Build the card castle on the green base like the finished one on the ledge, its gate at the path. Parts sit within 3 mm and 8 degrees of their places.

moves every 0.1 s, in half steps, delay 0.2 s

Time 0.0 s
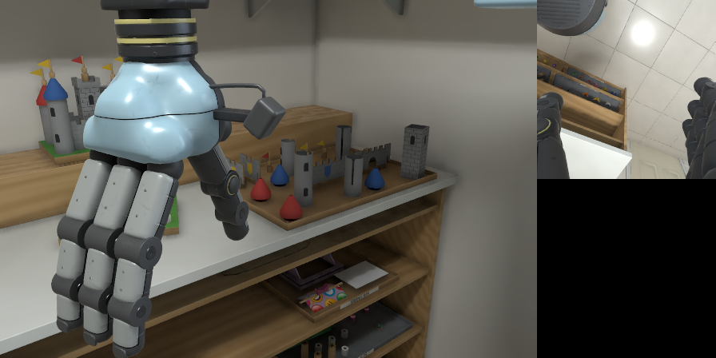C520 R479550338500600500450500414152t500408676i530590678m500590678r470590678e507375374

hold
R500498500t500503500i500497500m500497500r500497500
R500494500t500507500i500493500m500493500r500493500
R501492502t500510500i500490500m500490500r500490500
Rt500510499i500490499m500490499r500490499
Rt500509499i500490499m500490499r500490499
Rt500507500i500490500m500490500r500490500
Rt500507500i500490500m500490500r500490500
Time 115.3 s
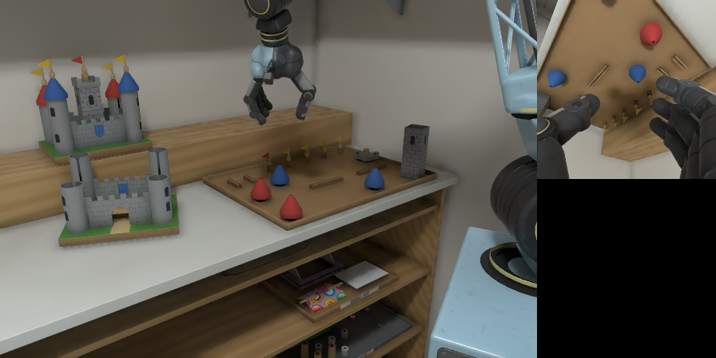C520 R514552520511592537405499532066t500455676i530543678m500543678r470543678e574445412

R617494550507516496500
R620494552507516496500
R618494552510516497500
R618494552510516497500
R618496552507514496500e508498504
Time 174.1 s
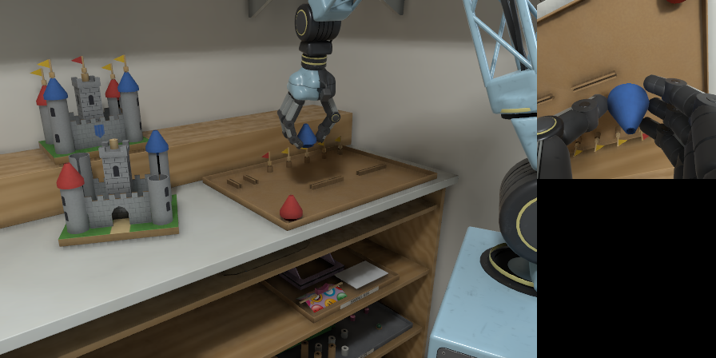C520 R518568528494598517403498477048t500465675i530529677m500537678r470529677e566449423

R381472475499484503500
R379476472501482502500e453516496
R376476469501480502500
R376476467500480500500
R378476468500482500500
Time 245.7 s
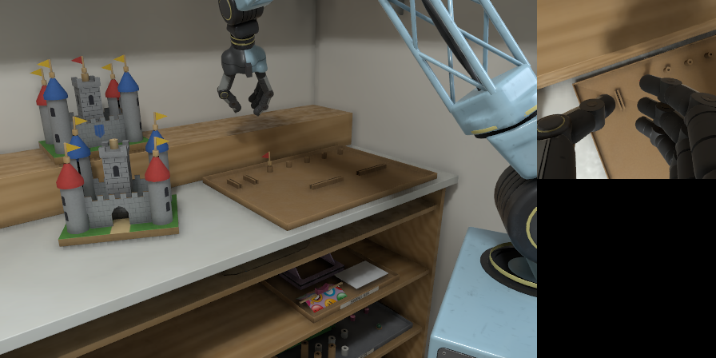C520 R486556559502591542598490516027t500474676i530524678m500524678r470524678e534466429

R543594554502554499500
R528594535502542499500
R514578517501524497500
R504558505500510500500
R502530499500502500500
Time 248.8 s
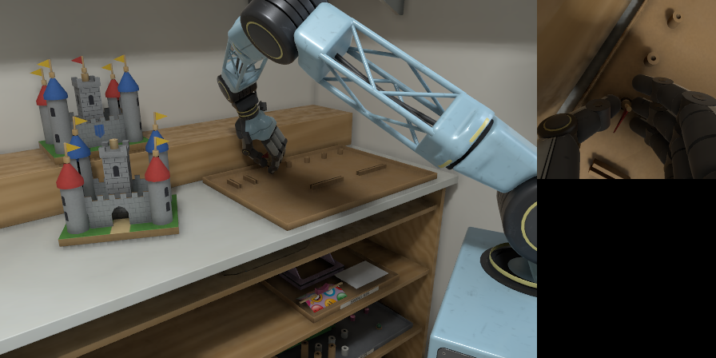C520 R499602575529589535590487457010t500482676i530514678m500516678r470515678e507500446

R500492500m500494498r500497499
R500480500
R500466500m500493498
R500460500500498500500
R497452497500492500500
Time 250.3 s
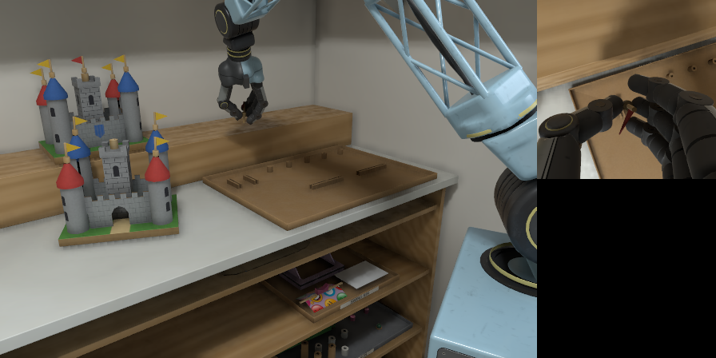C520 R478558556495590544592487537008t500484675i530510677m500516679r470511677e536464428

R422438427498420501500m500492497
R422440427498420501500
R422442427498420501500
R418450423496420501500
R415460420496422501500
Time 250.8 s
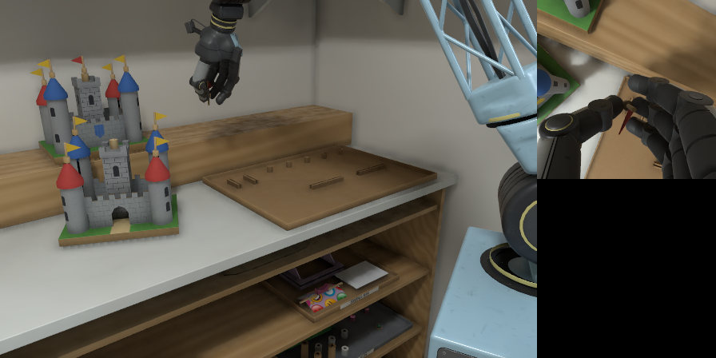C520 R459543538470590532552487585008t500484675i530510677m500516678r470511677e550456428

R412472417496422501500
R409480414497424499500
R408488412497428499500
R408492412498432501500
R411502413496438501500
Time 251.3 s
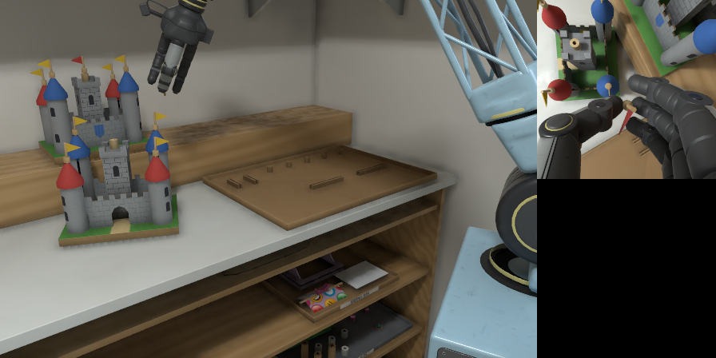C520 R437534516458591506486487598008t500484675i530510677m500516678r470511677e551457433

R417516420496446499500
R430536434497454499500
R452556455498464501500
R473564475499478503500
R491562490498490501500
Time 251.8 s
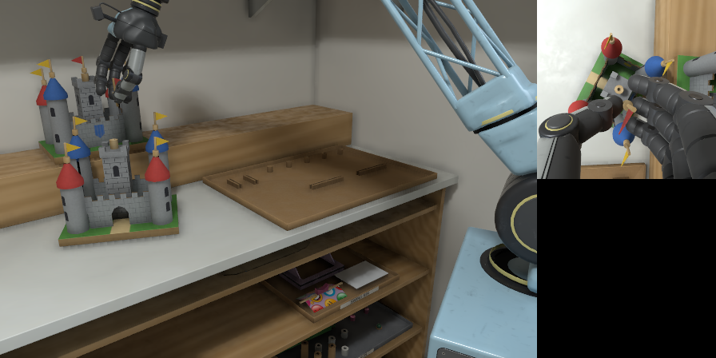C520 R416537495462591485440488579008t500484675i530510677m500516678r470511677e539466440

R499546498
R501522502
hold
R500498500
Rt500504499m500491497
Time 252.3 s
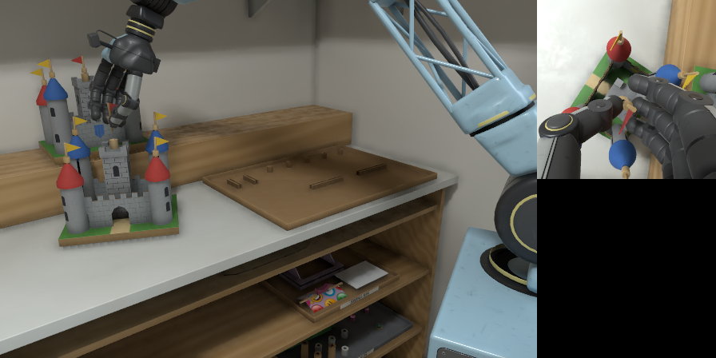C520 R414549493463591481435489575008t500484675i530510677m500516678r470511677e536470443

R500502500501502502500
R502508499501504504500
R502514499503506503500
R502518499503510503500
R499518498503510503500m500492497
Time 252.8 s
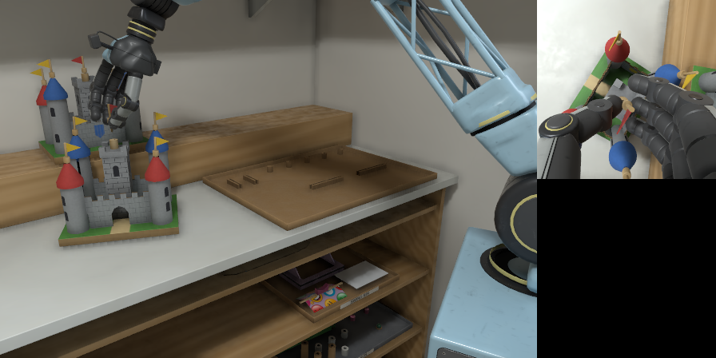C520 R414550493460590483437487576008t500483675i530510677m500515678r470511677e537468442

R502520499503506503500t500504499
R502518499m500493497
R500518500
R500518500
R500520500t500504499
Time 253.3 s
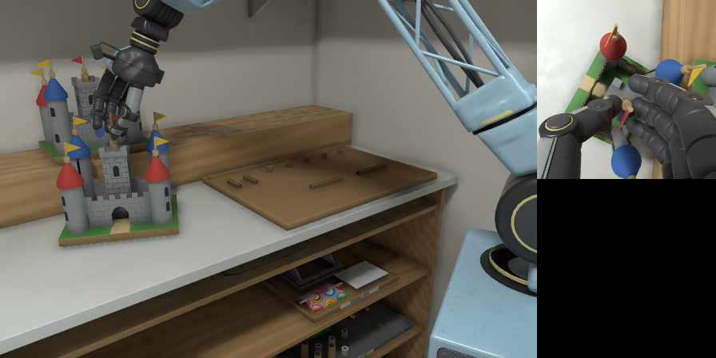C520 R414555493458590486441484579008t500483676i530510677m500515678r470511677e538467441

R500516500m500494498r500501500
Rr500502501
hold
Ri500501500
Rt500503499
R500500500r500502502
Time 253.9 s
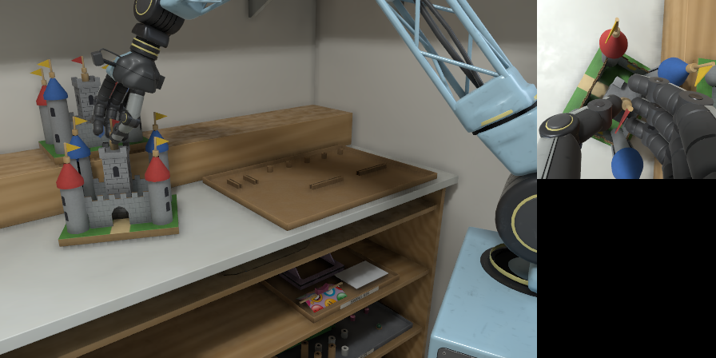C520 R414557493458590487441484579009t500483676i530510677m500515678r470510676e537467441

R500484500
R500470500
R500460500
R500468500m500495498
R500482500
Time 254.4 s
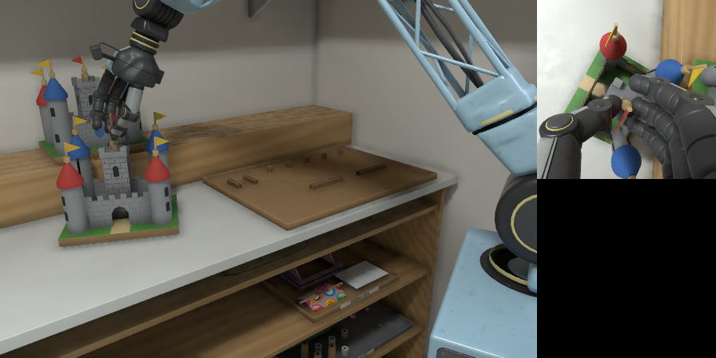C520 R414552493458590487441484579009t500483676i530511677m500515678r470512678e538467440

Rt500502499
hold
Rm500495499
R500502500497500499500t500503499
R498506501497500497500m500495498
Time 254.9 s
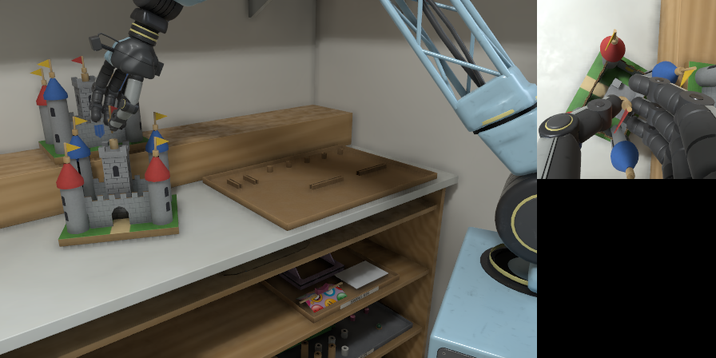C520 R414550493458590487441484579009t500483676i530511677m500515678r470512678e539466440

R499508503494498494500t500504499
R499508503491496492500
R499508503492496494500
R499514503494496496500
R498516501t500503499
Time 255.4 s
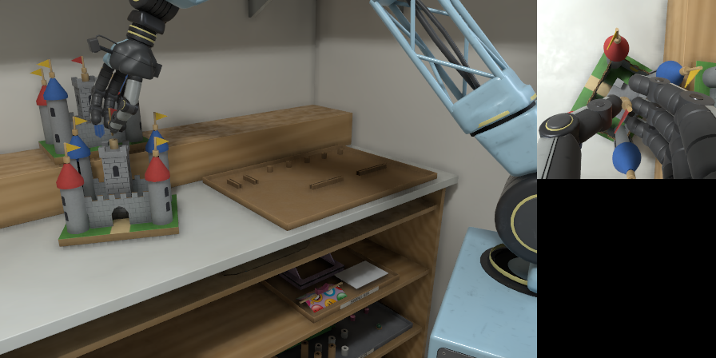C520 R414552493462591481439491579009t500483676i530511677m500515678r470512678e536469442

R500518500t500502499
R499518498m500495499
R501516497
R499514498
Rt500503499m500495498
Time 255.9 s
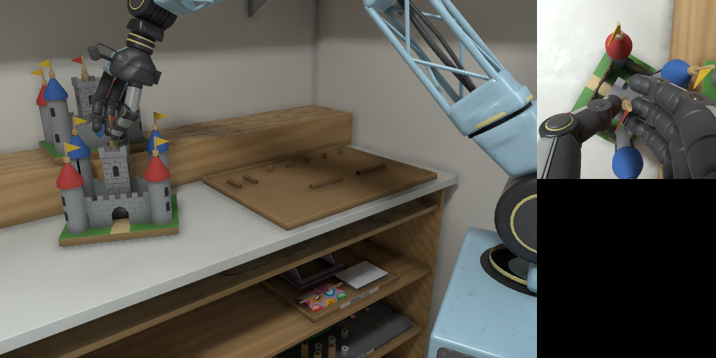C520 R414556493464591479438493578009t500483676i530511677m500515679r470512677e534472445

R499506498
hold
hold
R500508500498500501500m500495498
R501510502497502503500
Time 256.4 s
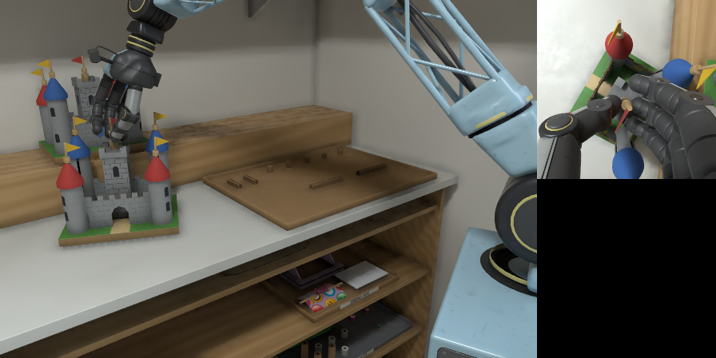C520 R414557493464591480438492578009t500483676i530511677m500515678r470511677e534471444

R501514502497502505500t500504499
R500516500m500494498
Rr500503502
hold
R499514498
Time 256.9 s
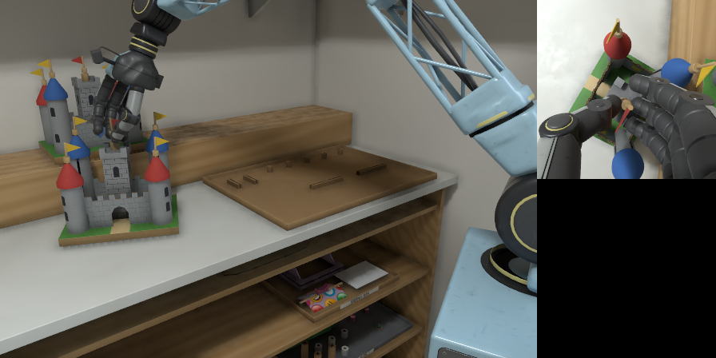C520 R414557493461590480438491578009t500483676i530511677m500515678r470510676e535471445

hold
R499512498
R499498498m500495498r500504502
R499482498
R497468499
R499464498t500502499m500496499r500499500
R500476500r500499500
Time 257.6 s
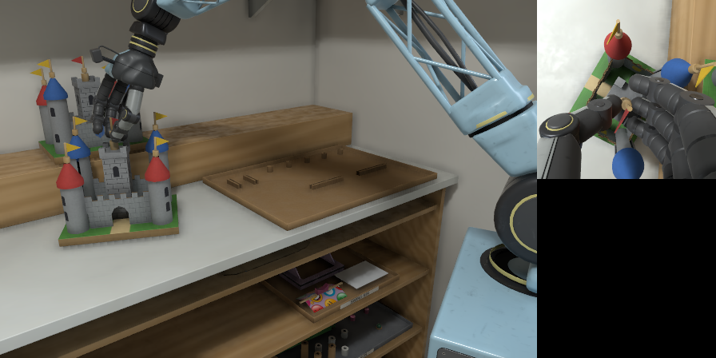C520 R414555493462590479438492578009t500483676i530511677m500515678r470513678e535470444

hold
Rm500495498
hold
hold
R500508500t500503499
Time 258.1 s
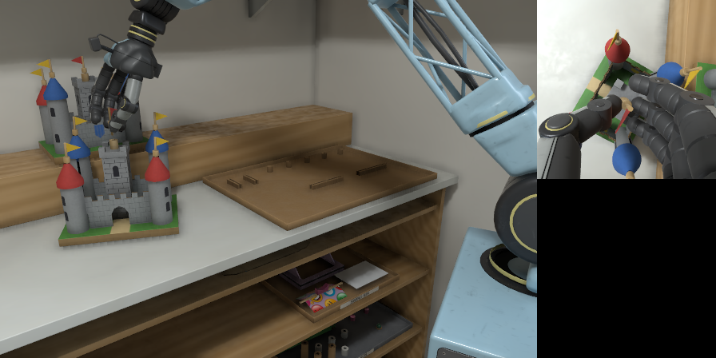C520 R414551493461590479438492578009t500483676i530511677m500515679r470513678e536470444

R500516500502500499500t500504499r500499500
R500518500
R500516500
R500514500t500503499
R500514500t500502499
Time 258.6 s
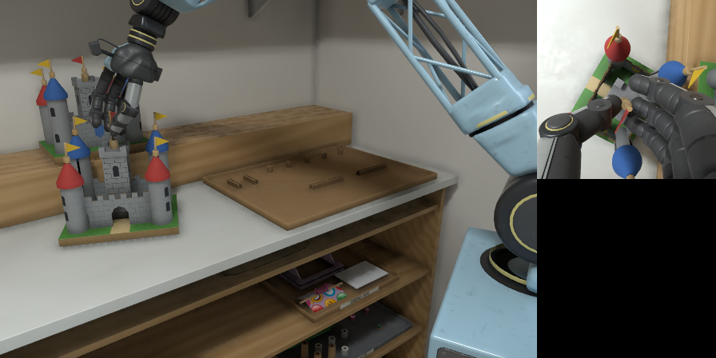C520 R414554493462590480438491578009t500483676i530511677m500515678r470512678e535470444

R499514498i500501501m500496499r500501500
R500514500t500501499
R500512500
R500510500500500500500t500503499
Rt500505498i500499499m500495498
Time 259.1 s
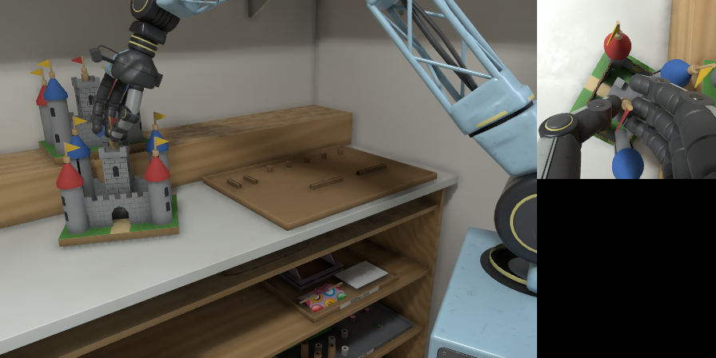C520 R414557493462590480438491578009t500482676i530512678m500515679r470511677e535471444

Rt500506498i500498499m500494498r500501501
R500504500
R499492498t500506498
R499478498
R500466500t500505499r500499500
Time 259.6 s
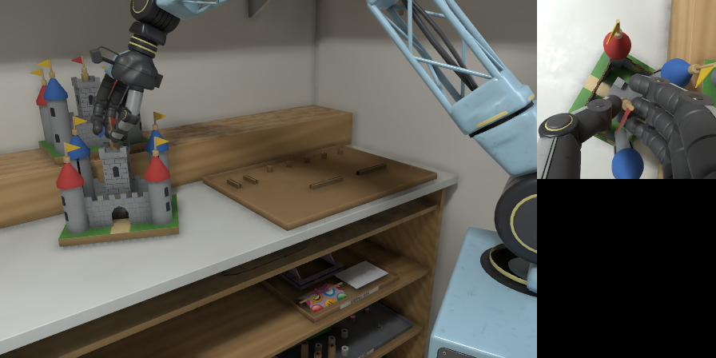C520 R414557493462590480438491578008t500483676i530511677m500515679r470511677e535471444

R500464500t500504499m500494498r500499500
R500476500t500503499
Rt500502499i500501500m500495498r500501500
Rt500501499m500496498
hold
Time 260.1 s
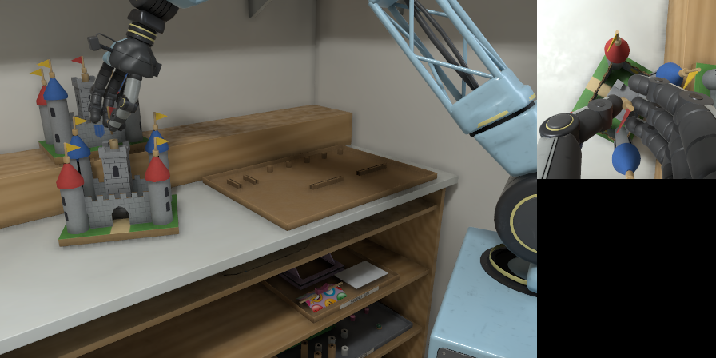C520 R414550493462590480439491578008t500483676i530511677m500515679r470511677e536470444

R501502502i500501501
R503510501501500502500t500504499i500499500m500495499
R503518503503502501500t500507498i500498500m500494498r500498500
R503518501503502501500i500498499
R500516500
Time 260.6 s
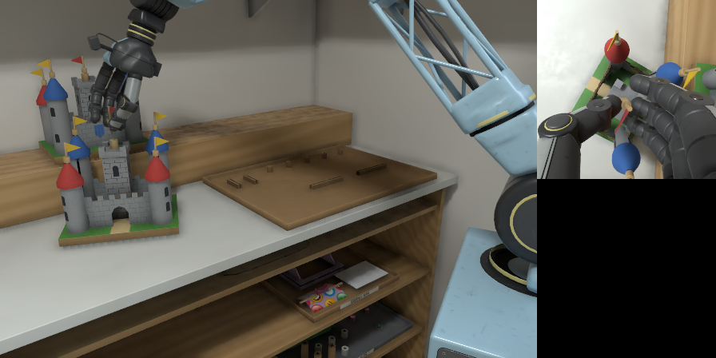C520 R414552493461590480439491578009t500483676i530511677m500515679r470512677e536469444

R500518500t500504499m500494498r500500499
R500518500t500502499i500501500m500494498r500501500
R500516500t500501500i500502501m500495499
R500514500t500501500r500502501
R500512500
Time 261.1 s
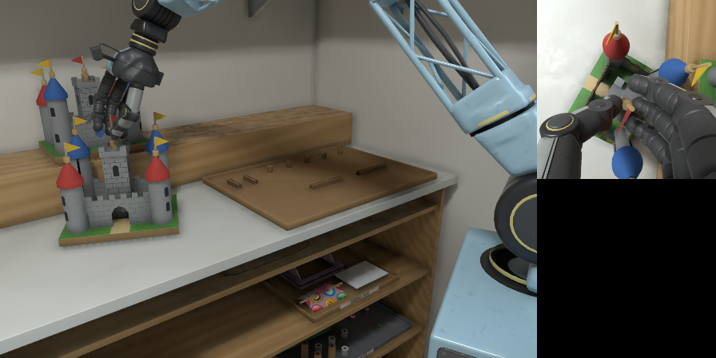C520 R414556493461590481439490579009t500483676i530510677m500516679r470511677e536470444

Rm500496498
Ri500501500r500503501
Rt500501499m500497499r500504502
R498508501498500501500
R498512501496500501500r500503502
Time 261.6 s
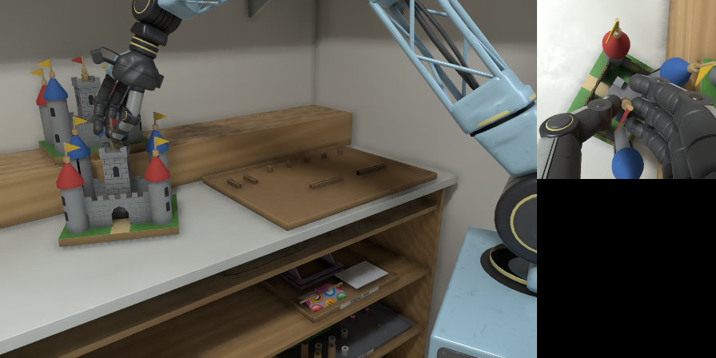C520 R414557493461590482439489579009t500483676i530512678m500515679r470510676e536470444

R498516501t500503499m500496498r500502502
R498516501496498501500t500505498i500499500m500495498
Rt500507498i500498500m500494498r500502502
hold
hold
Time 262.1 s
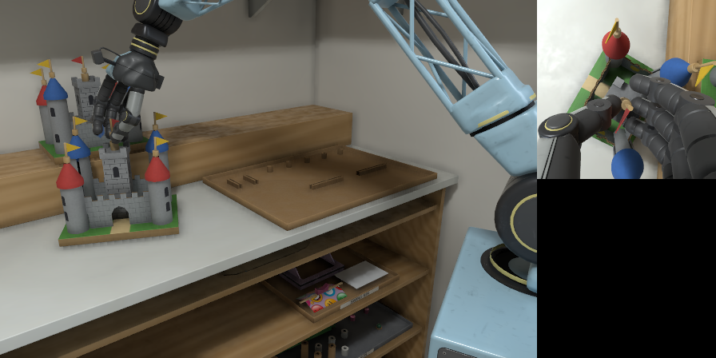C520 R414557493460590481439489578009t500483676i530512677m500515679r470510676e536470445

R499498498t500504499m500495498r500503502
R499482498t500502499i500501500r500504502
R498468501m500495498
R501462502t500501499r500501500
R501476502i500501500m500496498
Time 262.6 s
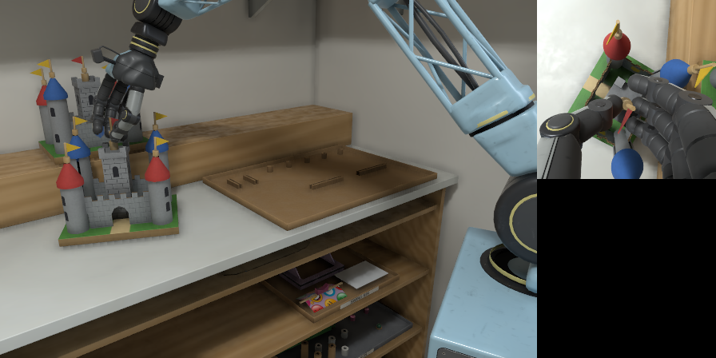C520 R414556493460590480438490578009t500484676i530510677m500516679r470512677e536470444

hold
Rt500504499m500495498r500499500
Rt500506498i500499499m500494498r500498499
Rt500507497i500498499m500493498r500497499
R502506499499502498500t500507498
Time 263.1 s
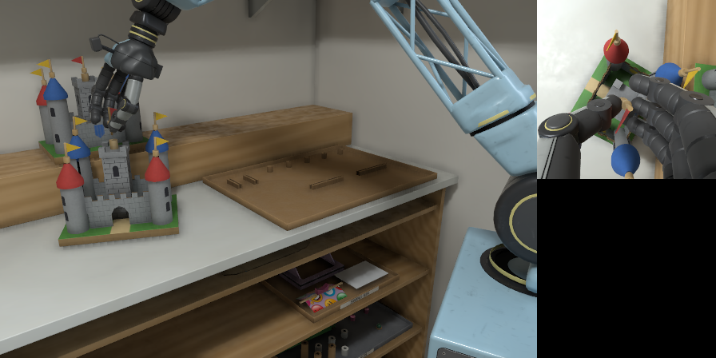C520 R414551493460589480439490578009t500483676i530511678m500515678r470512677e536470444

R502512499501502497500t500506498r500499500
R500516500
R499514498t500504499m500493498
Rt500503499i500500501m500494498r500501501
Rt500502500i500501501
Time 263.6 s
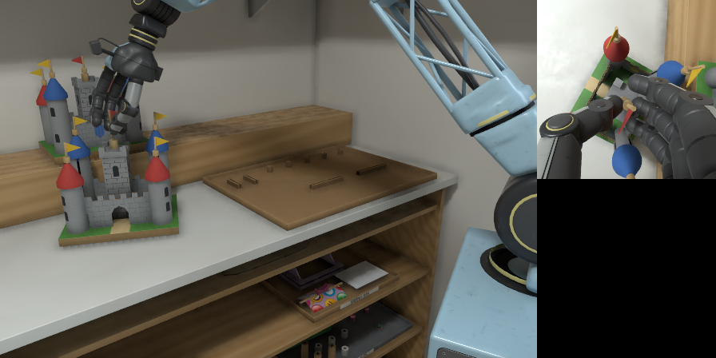C520 R414554493461590481439490579008t500484675i530510677m500516679r470510677e536470444

R500500500t500501500r500501501
Ri500501500m500495498r500501500
Rr500502499
Ri500501500r500502500
Rm500496499r500502500
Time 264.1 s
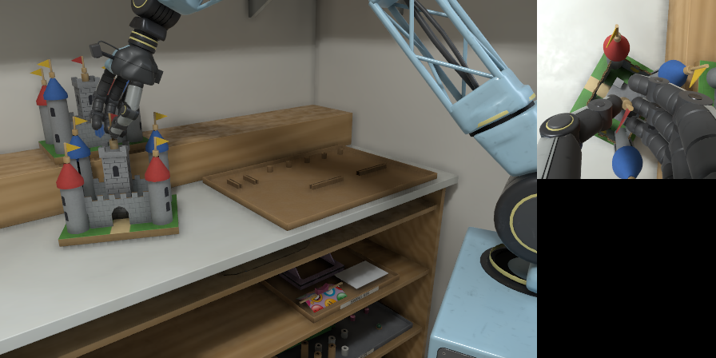C520 R414554493461590481439491579009t500483676i530511677m500515679r470512678e536470444

Rr500502500
Rr500502500
Rr500502499
Rr500503499
Rr500503500
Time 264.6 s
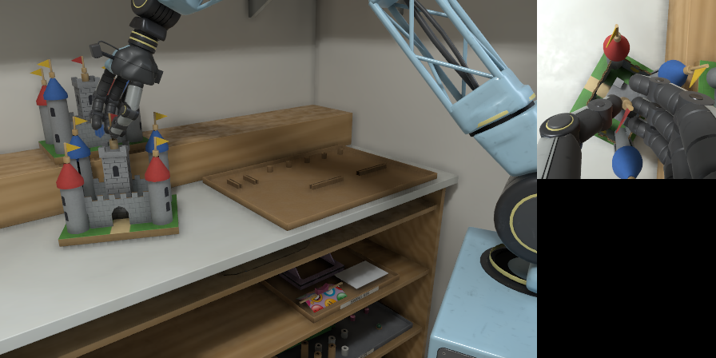C520 R414554493461590481439490579009t500483676i530511678m500516679r470515677e536470444

hold
hold
R500502500
hold
R500504500
hold
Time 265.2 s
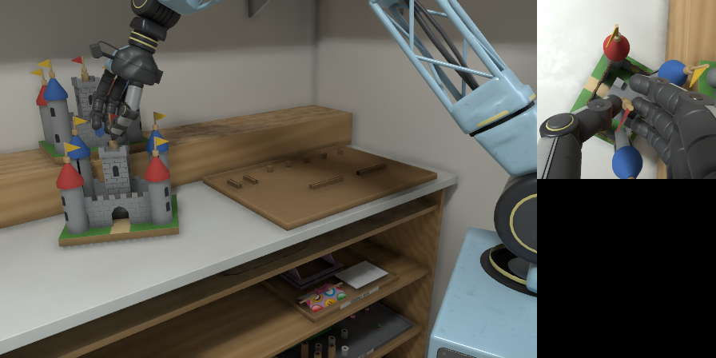C520 R414554493461590481439490579009t500483676i530511678m500516679r470517677e536470444

R500502500
R500502500
R500504500
hold
R502502499
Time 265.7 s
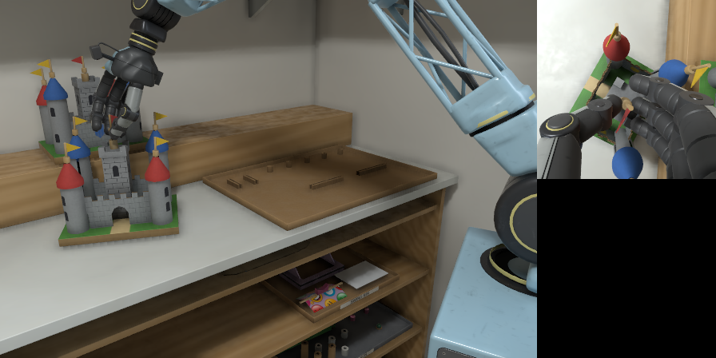C520 R414555493461590481439490579009t500483676i530511678m500516679r470517677e536470444

R502502499
hold
hold
hold
Rr500504501
Rr500505501
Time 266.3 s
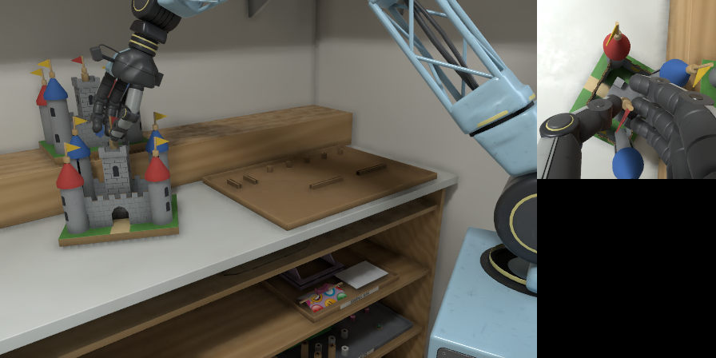C520 R414556493461590481439490579009t500483676i530511678m500516679r470517677e536470444

hold
Rr500504501
Rr500504501
Rr500504501
Rr500504500
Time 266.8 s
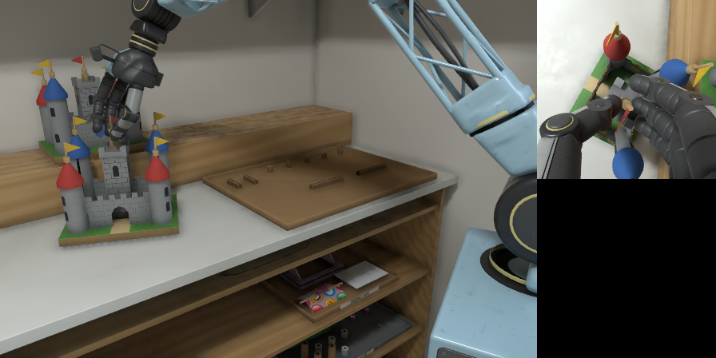C520 R414556493461590481439490579009t500483676i530511678m500516679r470523678e536470444

Rr500504500
hold
hold
R500504500
R501508502
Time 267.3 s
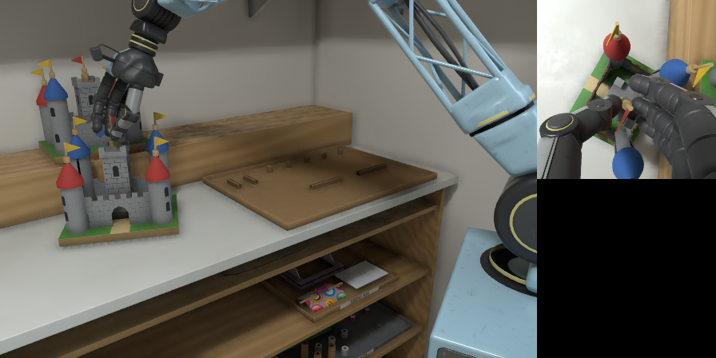C520 R414556493461590481439490579009t500483676i530511678m500516679r470528678e536470444

R500510500
R500508500
hold
hold
hold
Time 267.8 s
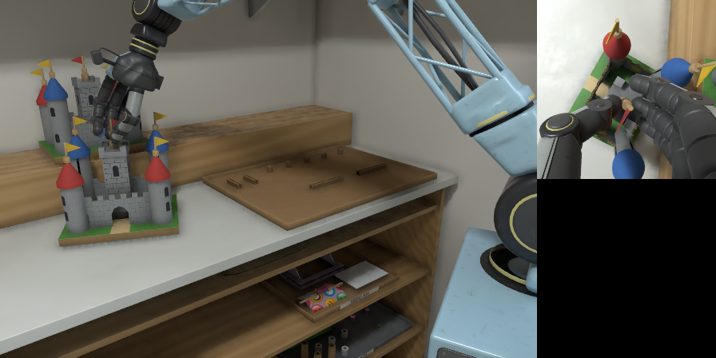C520 R414558493461590481439491579009t500483676i530511678m500515679r470528679e535470445

Rt500501499m500498499r500502500
Rt500501500m500499500r500499500
Rt500499500i500501500m500501500r500501500
Rm500501500
Rt500498500i500502500m500501500r500502500
Rt500498500i500502500m500501500r500502500
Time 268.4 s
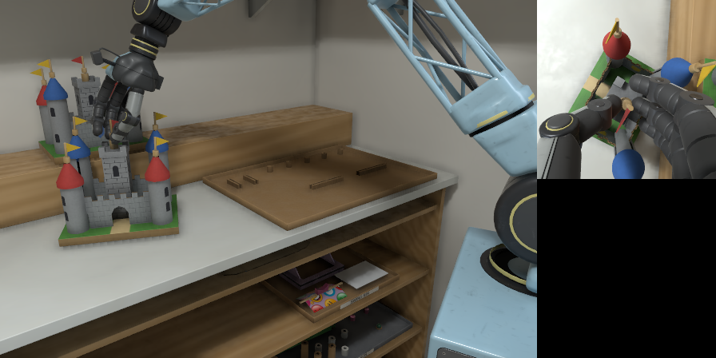C520 R414558493461590481439490579011t500482676i530512678m500517679r470529679e535470445

Rt500495500i500506500m500505500r500505500
Rt500491499i500512500m500509499r500507499
Rr500505499
Rr500502500
Rr500499500
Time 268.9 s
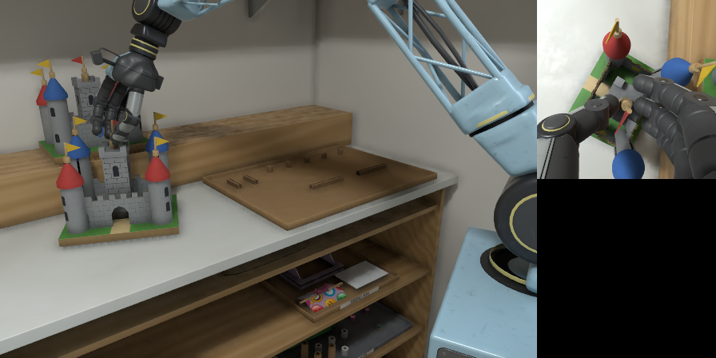C520 R414558493461590481439490579020t500477676i530518677m500521679r470534678e535470445

Rt500499500r500498500
Rr500497500
Rr500497500
Rr500496500
hold
Rr500497500
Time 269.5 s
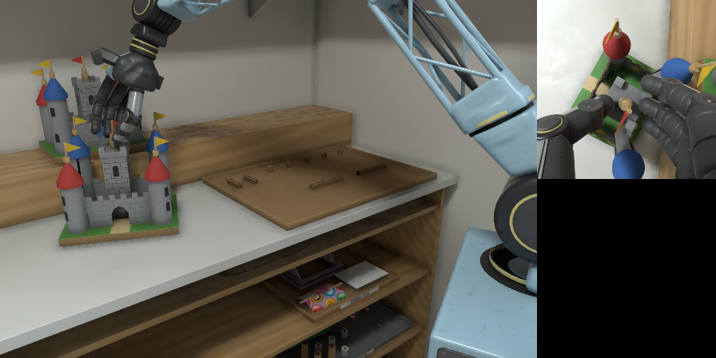C520 R414558493461590481439490579030t500472676i530525678m500526678r470533678e535470445

R500490500t500495500i500506500m500505500r500503500
R500470500t500491500i500509500m500508500r500507500
R500450500t500489500i500512500m500511500r500511500
R500438500t500488500i500512500m500511500r500511500
R498432494499500498500t500488500i500512500m500512500r500511500
